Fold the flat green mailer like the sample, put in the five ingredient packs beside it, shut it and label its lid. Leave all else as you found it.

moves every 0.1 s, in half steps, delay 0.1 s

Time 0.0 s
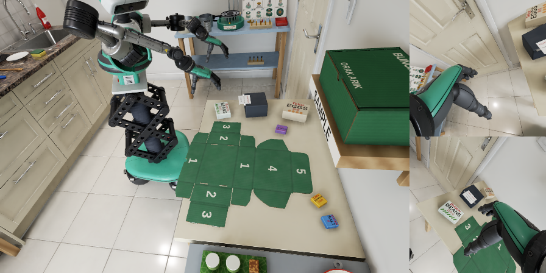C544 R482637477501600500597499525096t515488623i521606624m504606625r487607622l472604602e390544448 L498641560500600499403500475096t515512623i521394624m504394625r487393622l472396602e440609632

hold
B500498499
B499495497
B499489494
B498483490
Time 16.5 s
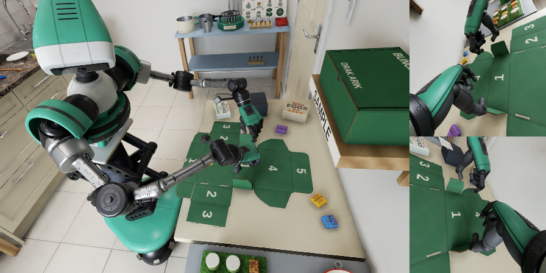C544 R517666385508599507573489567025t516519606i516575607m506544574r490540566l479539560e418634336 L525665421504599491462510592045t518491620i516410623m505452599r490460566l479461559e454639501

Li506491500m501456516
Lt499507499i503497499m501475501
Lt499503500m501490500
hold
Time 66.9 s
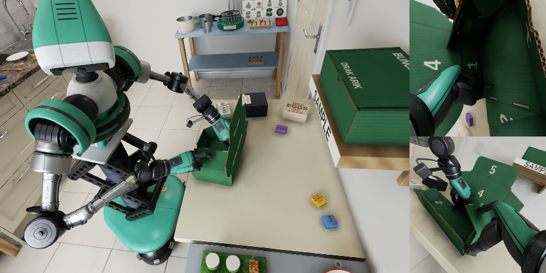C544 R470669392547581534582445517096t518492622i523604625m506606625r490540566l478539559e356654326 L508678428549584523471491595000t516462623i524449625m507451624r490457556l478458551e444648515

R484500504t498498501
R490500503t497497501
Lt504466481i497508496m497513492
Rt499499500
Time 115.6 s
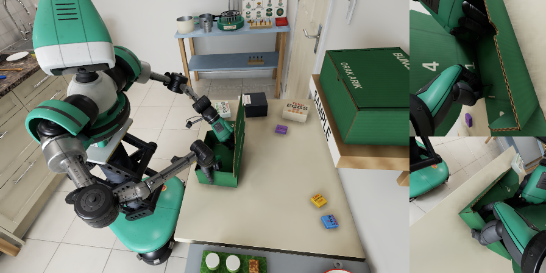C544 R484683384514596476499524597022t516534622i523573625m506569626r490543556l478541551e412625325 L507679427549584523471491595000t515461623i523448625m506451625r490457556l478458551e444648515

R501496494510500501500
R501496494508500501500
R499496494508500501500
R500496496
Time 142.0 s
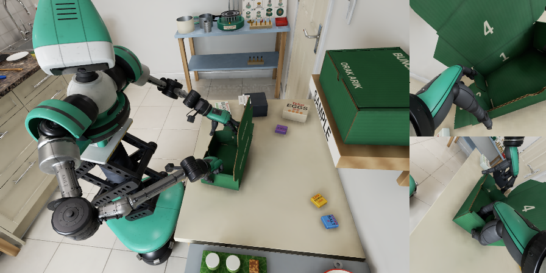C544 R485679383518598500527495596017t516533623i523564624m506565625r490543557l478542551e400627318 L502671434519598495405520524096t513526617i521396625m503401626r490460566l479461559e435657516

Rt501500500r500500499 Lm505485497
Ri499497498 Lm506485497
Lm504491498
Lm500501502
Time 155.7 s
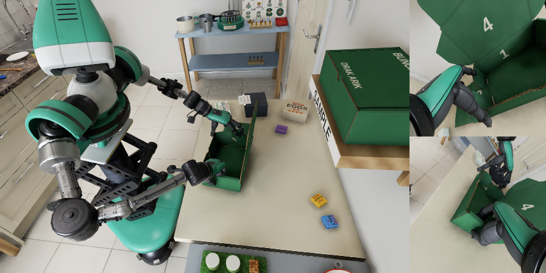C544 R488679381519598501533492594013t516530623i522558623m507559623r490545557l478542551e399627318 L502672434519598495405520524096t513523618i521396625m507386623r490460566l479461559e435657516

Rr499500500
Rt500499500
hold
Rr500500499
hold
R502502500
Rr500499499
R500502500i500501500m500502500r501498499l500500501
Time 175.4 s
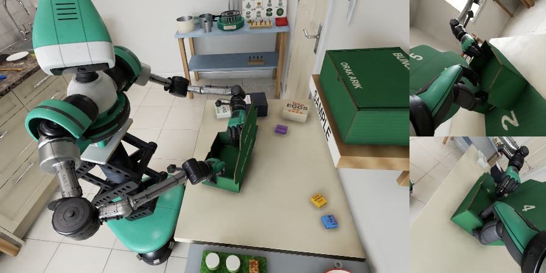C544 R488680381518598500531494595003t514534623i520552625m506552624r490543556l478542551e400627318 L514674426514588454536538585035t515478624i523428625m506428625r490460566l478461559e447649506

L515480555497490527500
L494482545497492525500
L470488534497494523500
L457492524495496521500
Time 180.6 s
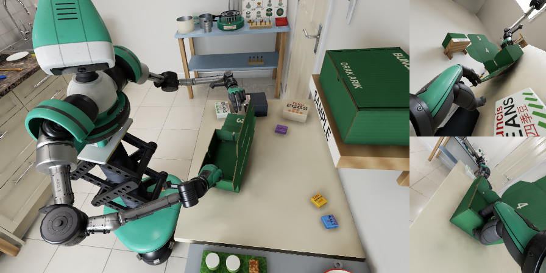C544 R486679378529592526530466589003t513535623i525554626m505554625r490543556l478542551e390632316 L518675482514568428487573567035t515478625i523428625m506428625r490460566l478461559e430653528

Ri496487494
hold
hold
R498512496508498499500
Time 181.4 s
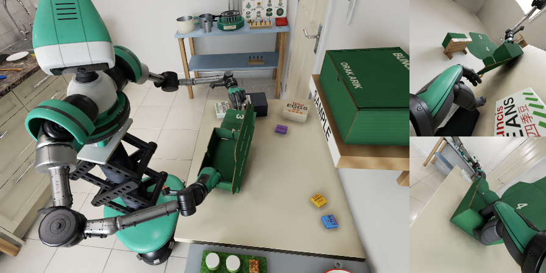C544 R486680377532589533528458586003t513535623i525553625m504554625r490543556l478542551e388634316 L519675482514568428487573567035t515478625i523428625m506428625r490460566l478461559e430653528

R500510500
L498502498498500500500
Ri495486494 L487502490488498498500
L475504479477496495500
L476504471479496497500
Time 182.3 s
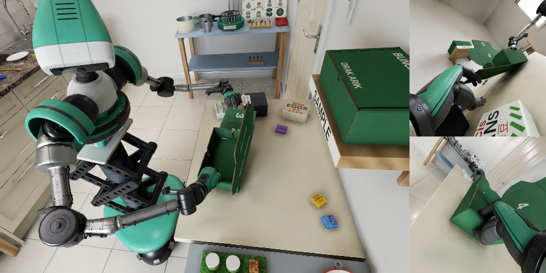C544 R487680377530591530529461587003t514534623i529552625m505553624r490543556l478542551e389633316 L513675475518557420488582556035t515478625i523428625m506428625r490460566l478461559e423659526

R504508516454504520500e551464506 L495484478500506500500
R506508515452506520500t506530487i496486494 L497482478502510502500e512490502
R506510513458506517500 L499480474502514502500e522486499
R505510509464506515500t507531486m500487493 L500478470504518501500
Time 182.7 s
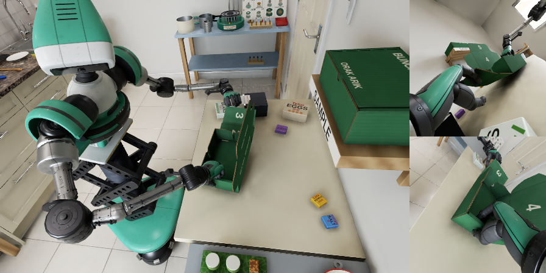C544 R487680379519598501535493593004t513533623i523552625m504552623r490543556l478542551e398626317 L512671470514558420490582557035t515478625i523428625m506428625r490460566l478461559e424659526

R505510507468506514500 L500480466506520499500
R503510506471506512500t506533485m499486493 L501484462505520493500
R501510506475506509500i497489495m496483490 L503488459505522489500
R502510504477506509500 L503490461503520490500
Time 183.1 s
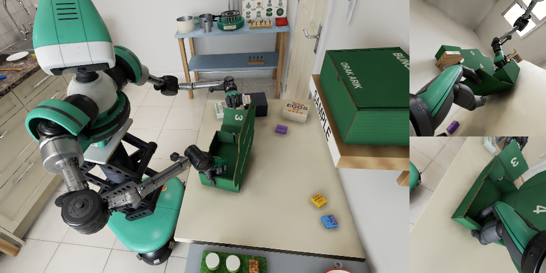C544 R487680381508596475538520590004t514532624i524551625m507552623r490543556l478542551e409623322 L511667462503560420502580560035t515478625i523428625m506429625r490460566l478461559e433655521

R502508502481504508500m498485492 L502492468503518490500
R502508500485502506500 L501496476503512492500
L500498486501506496500
R500506498492502503500
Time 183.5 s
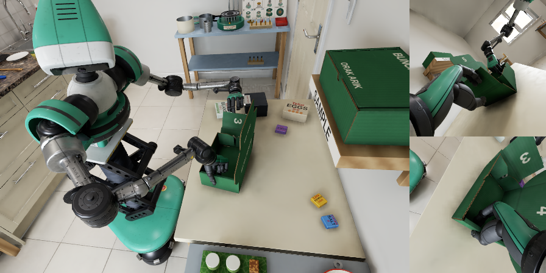C544 R488680381504594465539531587005t515531624i524550624m507552623r490543556l478542551e413622325 L511665456498562422514578561035t515478625i523428625m506429625r490460566l478461559e438654517

L500500498500502500500m500499501
L502500500
hold
L501500496502502498500t500502500i500497500m500496500
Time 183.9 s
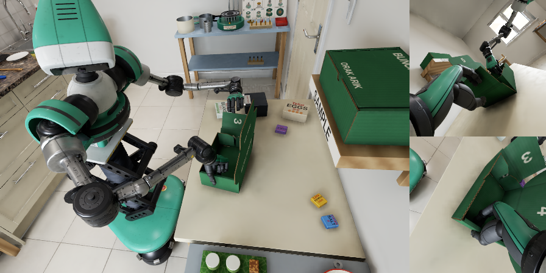C544 R488680381504594465539531587005t515531624i524550624m507552623r490543556l478542551e413622325 L511665456497562421515578561035t515478625i523428625m506428626r490460566l478461559e438653517

Rt506535484m498485491 L503492475503510494500t500508500i500492500m500489499
L504484453505520489500t500509500i500492500m500487499
R500506498 L503484441507524489500t500506500m500489499
R500506498m500487493 L498490440509522491500m500493500
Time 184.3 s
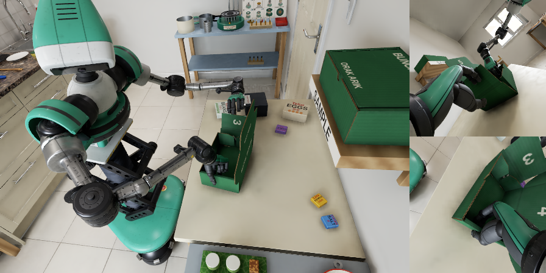C544 R488680382504594465539531587005t514531624i524551624m505552623r490543556l478542551e413622325 L511663449493564423525575561051t515486625i523421625m506418625r490460566l478461559e444650511

L493498442511516493500
Rm501488494 L487504443515512494500m499499500
L484510450521506493500m499501500e501498496
Rm500486493 L482516456525498491500m500502501e493504511
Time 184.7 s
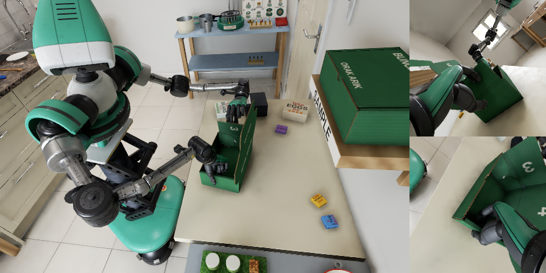C544 R488680381504594465539531587005t515531624i524551625m505552624r490543556l478542551e413622325 L510663438488570430535569563055t515487625i523420625m506414625r490460566l478461559e448648506

Rm496482489 L483520464529492490500m500504501
Rm498483491 L484520470531490490500i500497501m501504501
Rt507535484m500487493 L487520475533486492500m500503500
L490520481535484492500i501497501
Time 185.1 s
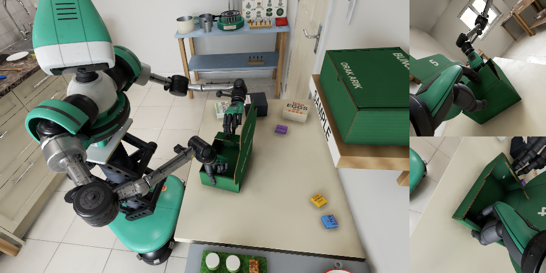C544 R488680381504593465539531587005t514531623i524551625m505552624r490543556l478542551e413622325 L506668430497586448536549579053t515487625i523420626m506418626r490460566l478461559e446649509

Rm499485491 L492520487541490487500i501498500
Rm496481488 L495518489546496482500
Rm497483489 L497516490550498480500
Rt508535484m499486492 L499516494552500479500i500501500
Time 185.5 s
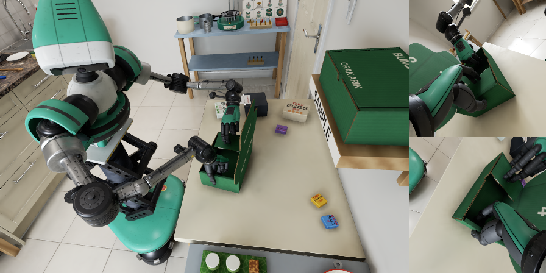C544 R488680381504593465540531586005t514532623i524551625m505552624r490543556l478542551e413622325 L505672428508596473534523591054t515487625i524417626m506419625r490460566l478461559e447646510

L500514496552500479500
Rm498484491 L500514500550500482500
Rm496481489 L502510500533500488500i500502500
L502504500i500502499
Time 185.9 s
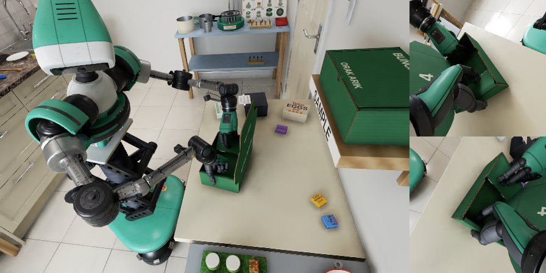C544 R488680381504593465540531586006t516531624i524551625m509553624r490543556l478542551e413622325 L505675429522597510534483592054t515487625i524418626m506419625r490460566l478461559e452640506

Rm498483490
Rm499485492
L500502502t500498500i500501500
L500506502t500495500i500500501
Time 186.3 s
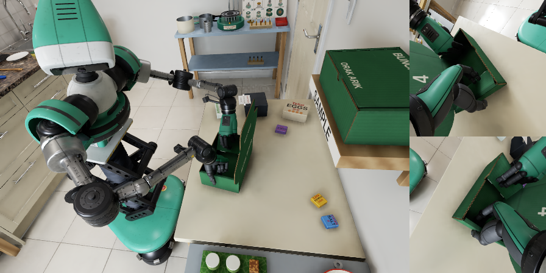C544 R488680382504594465539531587005t515532623i524551625m506552624r490543556l478542551e413622325 L505675429524596515534477591054t515487625i524418625m506419625r490460566l478461559e453640505

L500512502502500500500
L502514502t500496500
L502514502502502500500t500496500
L500516504504506500500t500496500
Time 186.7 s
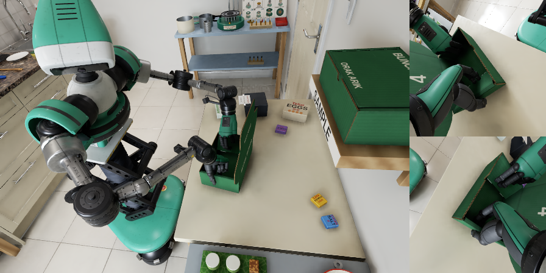C544 R488680382504593465539531586005t515532623i524551625m506552624r490543556l478542551e413622325 L505677429524596516534477591049t515482625i524418626m506419625r490460566l478461559e453640505

L499516504506510499500t500500499
L499516504506516499500t500495499i499504500m500504500r500500499l501499499
L499516504506518499500t500495499m500504499r500500498
L497516504508520499500r500500497l500499498
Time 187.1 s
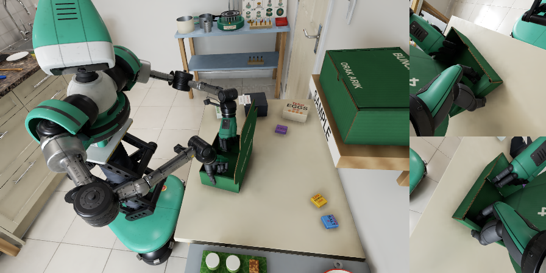C544 R488680382504593465539531586005t515532623i524551625m506552624r490543556l478542551e413622325 L505680430526595517542473587043t515478624i523419626m506421625r490460566l479461559e453640504

L497514504508520499500t500496499i500504499m500503499
L499510504t500496500
Lt500496500m500503500
Lt500494499i501503500m500503500r500499499l501500499
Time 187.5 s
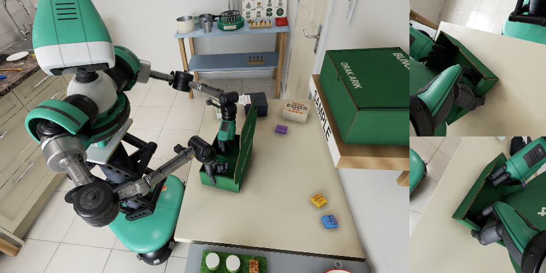C544 R488680382504593465539531586005t515532623i524551625m506552624r490543556l478542551e413622325 L504683431529594518550469581037t515475623i523422625m506424624r490460564l478460557e453640503

Lt500493499i501504500m500504500
Lt500492498i500506500m500504500r500500498l500500499
L502500502t501491498i500506500m500504500r500500498l500500499
L502498502t501489497i500507499m500504499
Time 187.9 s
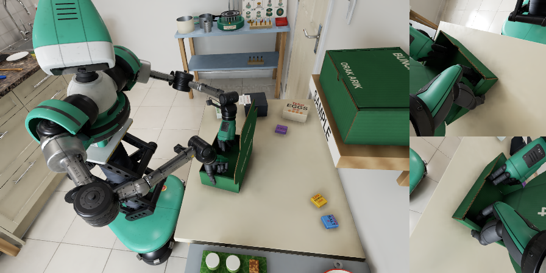C544 R488680382504593465539531586005t515531623i524551625m506552624r490543556l478542551e413622325 L504683431528594518550469581031t515473624i523424625m506428624r490459562l479460556e453640503

L502498504t501488497i500507499m500505499l500500499
L505498505t501487497i499508499m500506498
L505496507496502502500t501487497i499509499m500507498r500499499
L505494507493502505500t501486496i499510498m500508497
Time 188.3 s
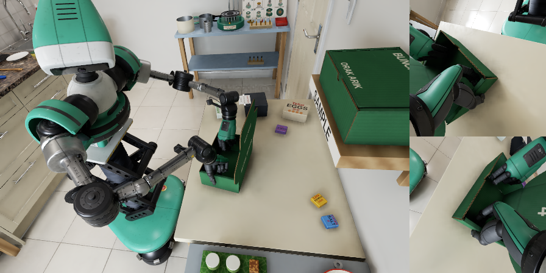C544 R488680382504593465539531587005t515532623i524551625m506552624r490543556l478542551e413622325 L505683432528594517550470581028t516470623i523425625m506428625r490459561l478460555e453640504

L505494507493502507500t501486496i499511498m500509497l500499499
L503494506493502507500t501486496i499512498m500510497r499500499
L503494506493502505500t500485495i499512498m500510497
L503494506493502505500t500484495i500513498m500511497r500500499l501500499
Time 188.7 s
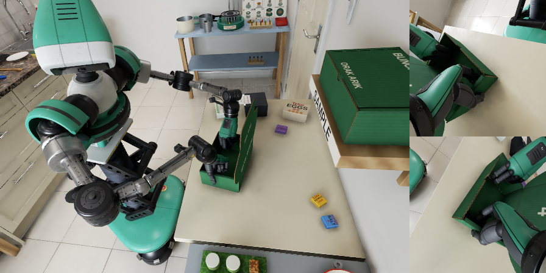C544 R488680382504594465539531587005t515532623i524552625m506553624r490543556l478542551e413622325 L506682433523597511553478582024t516467623i523426625m506430624r490458560l478459554e453640504

L503494506495500505500t501483494m500511497
L503496506496500502500t501482493i499514497m500512496r500500499
Lt501480493i499515497m500512496l500500499
L502496504t501478492m500512496r500500499
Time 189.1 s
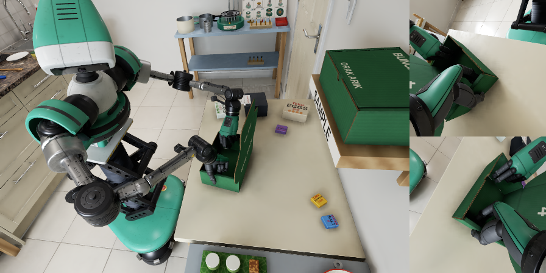C544 R488680382504594465539531587005t515532623i524552625m506553624r490543556l478542551e413622325 L506682433521598507554483582022t516467623i523428625m506432624r490458559l479459553e453641505

Lt501477491i499514497m500512496r500500499
Lt501475490i499514496m499512496r500500498
Lt501474489i498514496
Lt501473488i498514496m499512495l500499499
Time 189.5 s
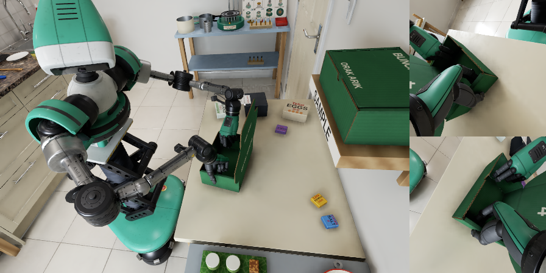C544 R488680382504594465539531587005t515532623i524552625m506553624r490543556l478542551e413622325 L506682433521598507554482582017t516466623i524432625m506436624r490457558l478459553e453640505

Lt502471487i498514496
Lt502470486m500511495
hold
Rm499484491 Lt502469485i499513496r500501499l500500499
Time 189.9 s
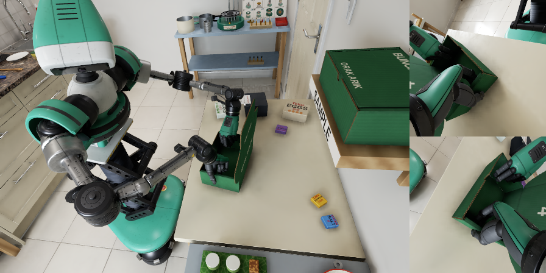C544 R488680382504594465539531587005t515532623i524552625m506553624r490543556l478542551e413622325 L506682433521597508554482582013t516465623i523435624m505439623r490456558l478458552e453640504

Li499512496
Lm500509496r500501499
Lr500501499
hold
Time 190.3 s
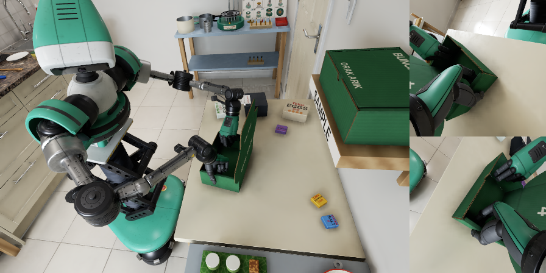C544 R488680382504594465539531587005t515532623i524552625m506553624r490543556l478542551e413622325 L506682433521597508554481582010t516464623i523436624m506440623r489455558l478458551e453640504

hold
L502494502493500505500i499510497
L504492501489500507500
L506492503487500508500m500507497
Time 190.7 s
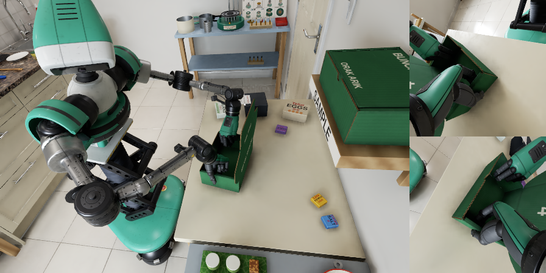C544 R488680382504594465539531587005t515532623i524552625m506553624r490543556l478542551e413622325 L506682433521598507555482582010t516464623i523437624m506441623r489455558l478458551e453640504

L506492503487500508500t502468484r500501499
Lm500505498
Rm499483490 L504494501493498505500i499507498r500501499
Lt501467483
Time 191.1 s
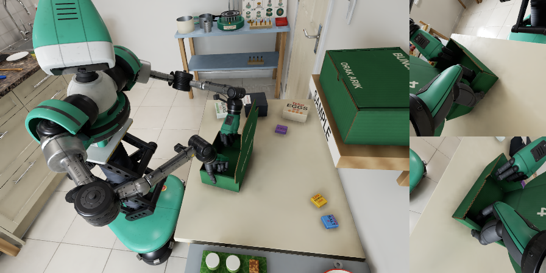C544 R488680382504594465539531587005t515532623i524552625m506553624r490543556l478542551e413622325 L506681433518598502557488581009t517465624i523438624m506443622r489454559l478458551e453640504

Lm499504498
hold
Rt508534484m500484491
hold
L504494503489498507500
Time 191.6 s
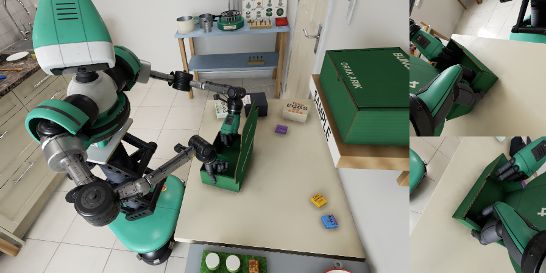C544 R488680382504594465539531587005t515532623i524552625m505553625r490543556l478542551e413622325 L506681433518598501557489581009t516465624i523438624m506443622r489454559l478458551e453640504

L505494505483500512500
L507494505482500514500m500503499r500502499
L507494505482498514500r500502499
L507494505480498515500t500466483i500505498m500501500r500502499
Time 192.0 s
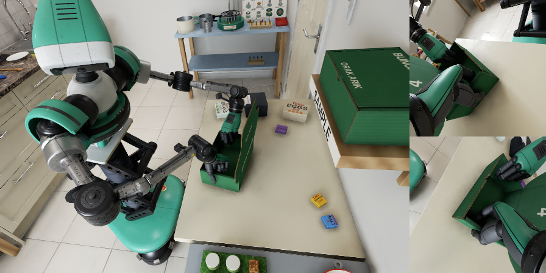C544 R488680382504594465539531587005t515533623i524552625m505553625r490543556l478542551e413622325 L506680433512599492559499581009t517467624i522440624m506444622r489453561l478458551e453641503

L507496505480498515500t500465482r500501499
L507496505485498512500i500503499r500502499
Lm500504497
Li500502499
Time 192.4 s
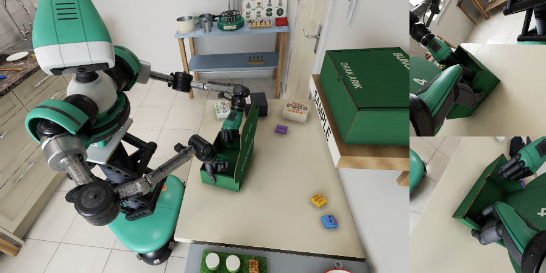C544 R488680382504593465539531586005t515533623i524552625m505553625r490543556l478542551e414622325 L507680433508599485560507579009t516467624i523440624m506445622r489451563l478458551e453641503

Lt500464482
Lm500503498
hold
Lt499473489m500502499r500501499
L504500501499494504500t499490497i500501500m500501500r500501500e503496506
Ri496487494m499483490 L502502500504494501500t500501500i500499500m500499500r500500501
L500506498508494497500t500501500i500499500r500501500
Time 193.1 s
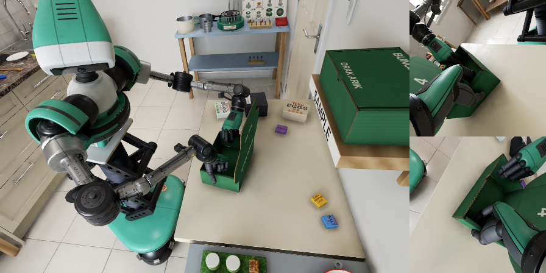C544 R488680382504593465539531586005t516533623i524552625m506553625r490543556l478542551e413622325 L507680433508599486559506580010t516467624i523440624m506444622r489451563l478458551e453641504

L500508498509496495500t500502500i500498500m500498500
L498510496515496492500t500502500i500498500m500498500
L498512496519496490500i500498500m500498500
L497512494519496488500
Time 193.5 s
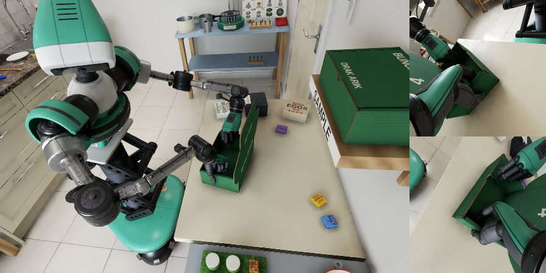C544 R488680382504593465539531586005t516532623i523552625m507553625r490543556l478542551e413622325 L506681433514599497557495582015t517469624i523437624m506442621r489452563l478458551e453640504

L497510494518496486500
L497510494520496485500
L497508494518496486500t500501499l500500501
Rm498482489 L500506496511498491500
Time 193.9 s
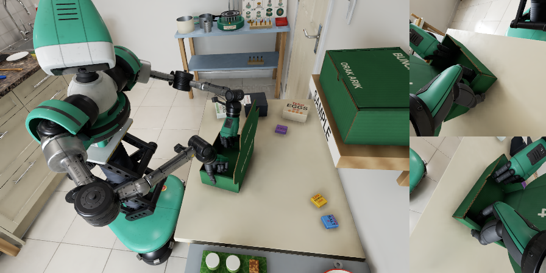C544 R488680382504593465539531586005t516532623i523552625m507553625r490543556l478542551e413622325 L506683433523597510554479582016t517470624i523436624m506441621r489452563l478458551e453640504

L500502498t500501500
Lm500501500
hold
hold
hold
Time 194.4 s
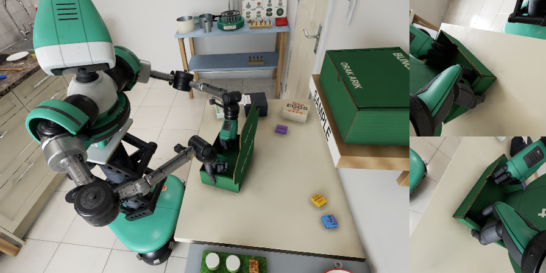C544 R488680382504593465539531587005t515532623i523552625m506553624r490543556l478542551e413622325 L506684432527595514552473581017t516471624i523436624m506441622r489452564l478458552e454640503

L500500502t499495500i500500502m500498504r501508503l501503508
L502500504500500502500
L502500504i500502501m500495502
L502500504t499496500i500498500m500496500
L502500504498500500500t500489497i500507498m500506498r500500498l500499499
